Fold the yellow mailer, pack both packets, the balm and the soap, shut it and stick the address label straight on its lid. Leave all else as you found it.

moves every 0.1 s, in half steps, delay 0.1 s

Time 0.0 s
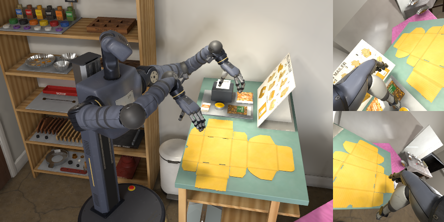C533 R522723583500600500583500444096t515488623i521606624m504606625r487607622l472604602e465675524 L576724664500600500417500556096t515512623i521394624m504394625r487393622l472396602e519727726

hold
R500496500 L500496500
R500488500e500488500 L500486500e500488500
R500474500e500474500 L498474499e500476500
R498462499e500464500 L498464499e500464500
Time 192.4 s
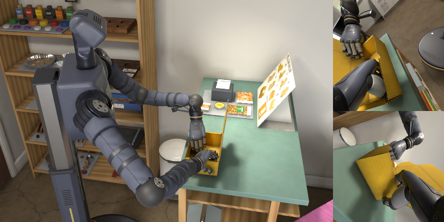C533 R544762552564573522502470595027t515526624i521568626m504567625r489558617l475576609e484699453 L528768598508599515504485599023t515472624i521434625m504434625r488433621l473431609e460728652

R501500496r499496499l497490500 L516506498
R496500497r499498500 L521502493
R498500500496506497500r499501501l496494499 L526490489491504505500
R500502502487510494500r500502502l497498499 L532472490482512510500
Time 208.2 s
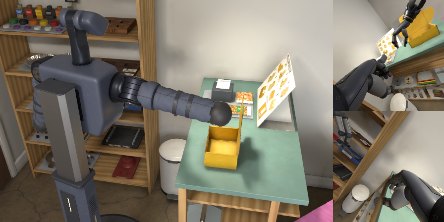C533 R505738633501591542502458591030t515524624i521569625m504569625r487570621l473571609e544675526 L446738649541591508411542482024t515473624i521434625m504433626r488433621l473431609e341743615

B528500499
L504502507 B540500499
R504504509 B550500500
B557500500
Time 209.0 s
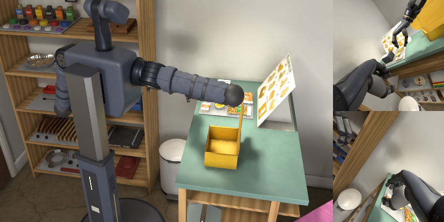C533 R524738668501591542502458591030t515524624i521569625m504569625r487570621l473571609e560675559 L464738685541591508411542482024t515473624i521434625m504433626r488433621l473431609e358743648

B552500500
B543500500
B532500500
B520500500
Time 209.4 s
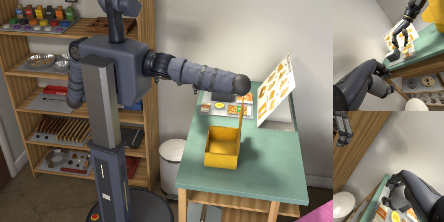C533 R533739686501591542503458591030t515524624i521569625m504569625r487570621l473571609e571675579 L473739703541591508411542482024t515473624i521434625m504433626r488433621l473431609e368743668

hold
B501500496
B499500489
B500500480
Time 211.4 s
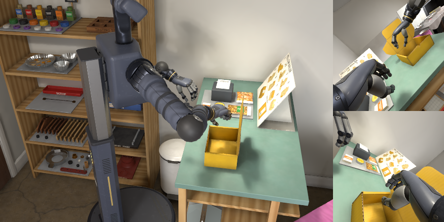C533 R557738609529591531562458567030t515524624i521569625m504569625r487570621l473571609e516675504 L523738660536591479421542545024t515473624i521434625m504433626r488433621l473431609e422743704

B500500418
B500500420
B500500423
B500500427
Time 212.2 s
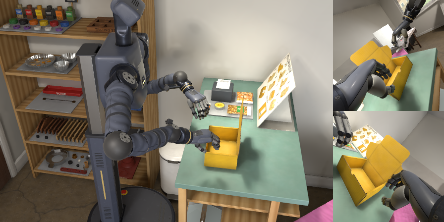C533 R538738555540591514586458530030t515524624i521569625m504569625r487570621l473571609e457675481 L532738616522591464452542577024t515473624i521434625m504433626r488433621l473431609e461743702

B500500453
L500500502 B500500460
R500500502 B500500467
B500500475
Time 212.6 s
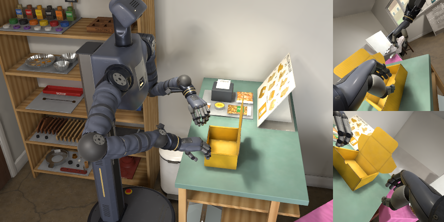C533 R529738542541591508589458519030t515524624i521569625m504569625r487570621l473571609e436675479 L531738603518591462462542582024t515473624i521434625m504433626r488433621l473431609e472743698

B500500482
R502500501 L500500502 B500500490
hold
hold
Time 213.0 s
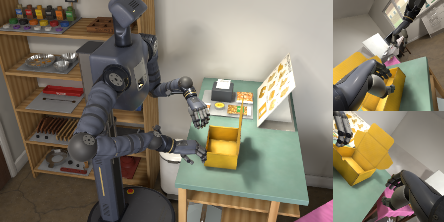C533 R525738538542591507590458514030t515524624i521569625m504569625r487570621l473571609e429675479 L530738599516591461466542584024t515473624i521434625m504433626r488433621l473431609e477743696

B500500500
E513499
E538496
E562493
E569492
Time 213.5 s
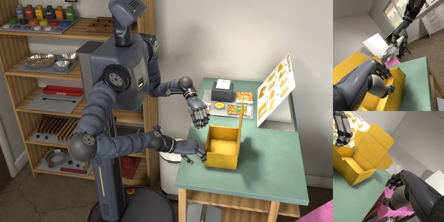C533 R525738538542591506590458514030t515524624i521569625m504569625r487570621l473571609e428675480 L530738599516591461466542584024t515473624i521434625m504433626r488433621l473431609e477743696

E554494
hold
hold
hold
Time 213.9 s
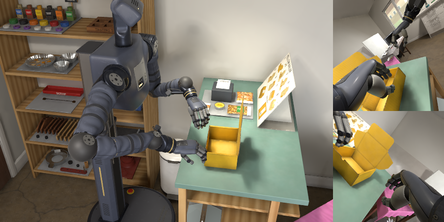C533 R525738538542591506590458514030t515524624i521569625m504569625r487570621l473571609e428675479 L530738599516591461466542584024t515473624i521434625m504433626r488433621l473431609e477743696

hold
hold
hold
L518502541506514498500t500502500i500498500m500499500r500498500l500498500
L536502584512530499500t500510500i500490500m500490500r500490500l500490500
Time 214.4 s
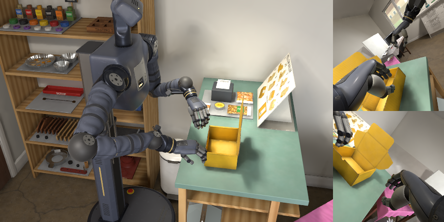C533 R525738537542591506590458514030t515524624i521569625m504569625r487570621l473571609e429675479 L530738599515591461467542585024t515473624i521434625m504433626r488433621l473431609e477743696

L547500604514534499500t500518500i500482500m501484500r500484500l500482500e569428609
L547500604512534499500t500523500i500477500m501477500r500478500l499478498e552430588
L544500600514536499500e543432574
L542498596514536499500r500490500l500493498e537436558
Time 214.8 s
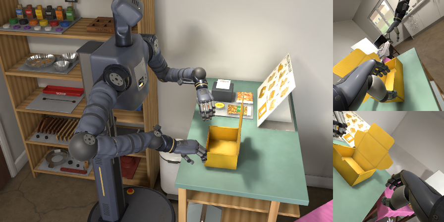C533 R526738538541591506590458514030t515524624i521569625m504569625r487570621l473571609e428675479 L540739622508594468491533594064t515492625i521413625m504414626r488414622l472410609e490730717

L542498596514534499500e532444543
L542500598514534499500e531454531
L544500598514534499500l500501501
L544500598514534499500
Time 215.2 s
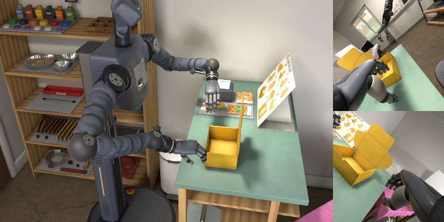C533 R525738538541591506590458514030t515524624i521569625m504569625r487570621l473571609e428675479 L549739643502597476516523596075t515498624i521408625m504408626r488408622l473406607e497717727

L542500598514536499500l500500501
L540502598516536497500l500499500
L540502596516534497500
L542504596516534499500
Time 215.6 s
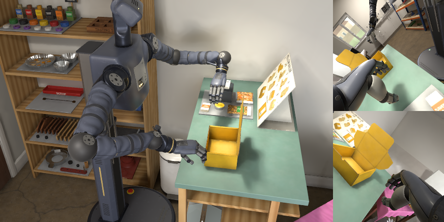C533 R525738538542591506590458514030t515524624i521569625m504569625r487570621l473571609e428675480 L558739665500599486541513590075t515498624i521408625m504408626r488408622l473407608e504709730

L542504598516536499500e542454502
L538508594516534499500e540444508
L529530571512524499500e526468501
L518552545508516498500
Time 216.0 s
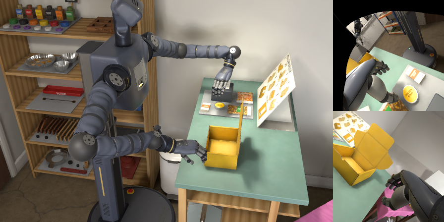C533 R525738538541591506590458514030t515524624i521569625m504569625r487570621l473571609e429675479 L567740685499600496562504578075t515498624i521408625m504408626r488408622l472406607e512700730

L507540520
hold
L500502500
hold
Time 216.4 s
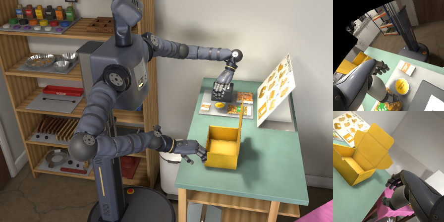C533 R525738538541591506590458514030t515524624i521569625m504569625r487570621l473571609e428675479 L568747690499600498566502575075t515498624i521408625m504408626r488408622l472406607e514700729

L500504500
L498528506502502500500
L497554514
L498572510
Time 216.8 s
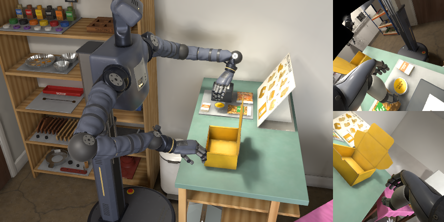C533 R525738538542591506590458514030t515524624i521569625m504569625r487570621l473571609e428675479 L568751691499600499567501574075t515498624i521408625m504408626r488408622l472406607e514701729

L498578504
L498568500
L500550500
L500528500
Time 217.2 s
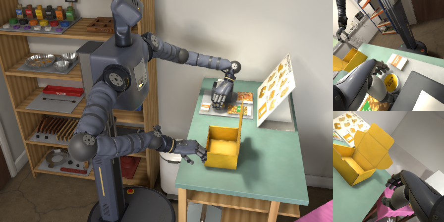C533 R525738538541591506590458514030t515524624i521569625m504569625r487570621l473571609e428675479 L568766692499600499567502574075t515498624i521408625m504408626r488408622l472406607e513706726

hold
hold
Lt500496500i500505500m500504500r500504500l500502501
Lt500488500i500513500m500512500r500512500l500510502
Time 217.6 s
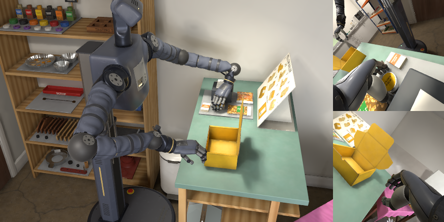C533 R525738538542591506590458514030t515524624i521569625m504569625r487570621l473571609e428675479 L568768691499600499567501574075t515498624i521408625m504408625r488408622l472406607e513707725

Li500513500
Lt500489500i500506500m500512500r500511500l500512501
Lt500491500i500505500m500505500r500505500l500504500
Lt501498500i500502500m500500499r500505500l500505500
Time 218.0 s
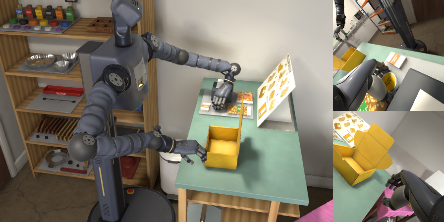C533 R525738538542591506590458514030t515524624i521569625m504569625r487570621l473571609e428675479 L568768692499600499567501574056t515491624i521420625m504420626r488421622l473419610e513707725

Lt501493500i500505500m500501500
Lt501487499i500507499m500503499
Lt501486499
Lt501484498i500509499m500505499r500502500l500503500
Lm500506499r500503500
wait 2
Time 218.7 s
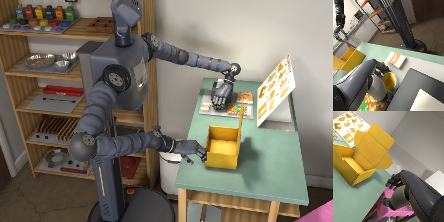C533 R525738538542591506590458514030t515524624i521569625m504569625r487570621l473571609e429675479 L568768692499600500567501574053t515489624i521422625m504420625r488427622l473425610e513707725

L500488500
L500468500
L502436500
L500410500
L498400498e503460522
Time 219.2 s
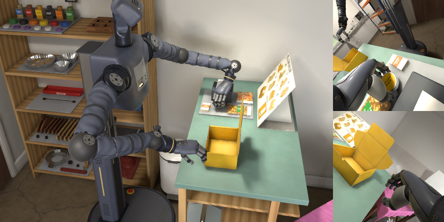C533 R525738538541591506590458514030t515524624i521569625m504569625r487570621l473571609e428675479 L568761692499600499567501574053t515489624i521422625m504420625r488427622l473425610e513705727

L496404490500496500500e505452524
L490424461500488500500e501462520
L479448431500482502500e495484512
L470478409498476502500
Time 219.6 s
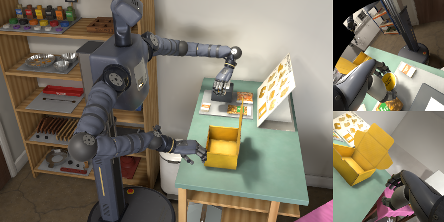C533 R525738538542591506590458514030t515524624i521569625m504569625r487570621l473571609e429675479 L567742688500600500564500577053t515489624i521422625m504420625r488427622l473425610e513696732

L467500398498472500500
L467510394500472500500
L467512392498472500500e497536482
L467512392498472500500e499540476
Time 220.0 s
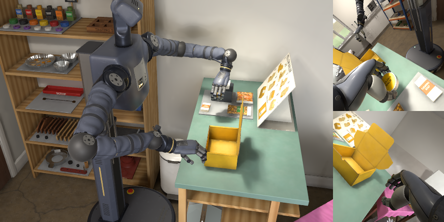C533 R525738538541591506590458514030t515524624i521569625m504569625r487570621l473571609e428675480 L560739667499600500548500588053t515489624i521422625m504420625r487427622l473425610e512699731

L469512392498474500500
L475510393498476500500
L481508391498480500500
L489508389500484500500
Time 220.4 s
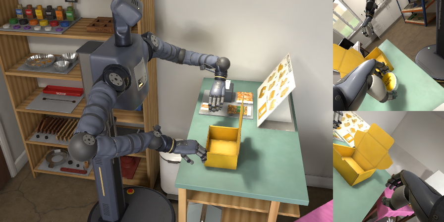C533 R525738538542591506590458514030t515524624i521569625m504569625r487570621l473571609e429675480 L553742644499600499530501595053t515489624i521422625m504420625r487427622l473425610e514707724

L495508390500488500500
L499508392498492498500
L501508396498494498500
L504514408
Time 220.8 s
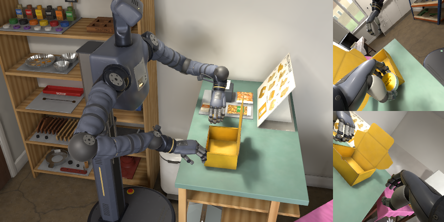C533 R525738538541591506590458514030t515524624i521569625m504569625r487570621l473571609e429675480 L552744620499600499521501598053t515489624i521422625m504420625r487427622l473425610e521716709

L507524424500498500500
L506542446
L506558466
L501572486
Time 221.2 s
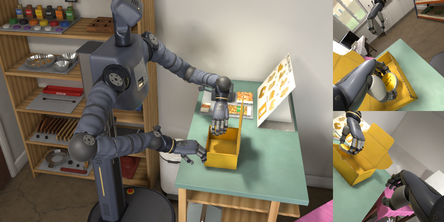C533 R525738537541591506590458514030t515524624i521569625m504569625r487570621l473571609e429675480 L553748604499600500519501598053t515489624i521422625m504420625r487427622l473425610e526720694

L500576498
L498570502
L500556500
L500532500
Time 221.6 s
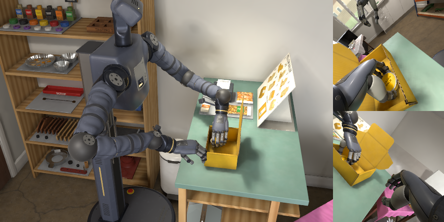C533 R525738538542591506590458514030t515524624i521569625m504569625r487570621l473571609e429675480 L553765601499600499519501598053t515489624i521422625m504420625r487427622l473425610e522725692

hold
L500500502
hold
L500500500t500489499i499507499m500504499
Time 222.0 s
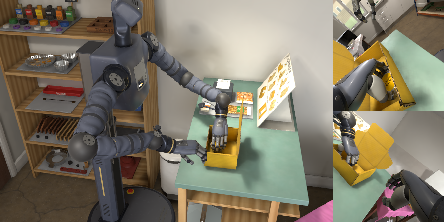C533 R525738537541591506590458514030t515524624i521569625m504569625r487570621l473571609e429675480 L553769601499600499519501598053t515489624i521422625m504420625r487427622l473425610e520726692

Lt500496500i500502500m500501500
Lt500501500i500499500m500499500r500499500l500499500
Lt500502500i500498500m500498500r500497500l500497500
Lt500503500i500497500m500497500r500496500l500496500
Lt500504500i500496500m500496500r500495500l500495500
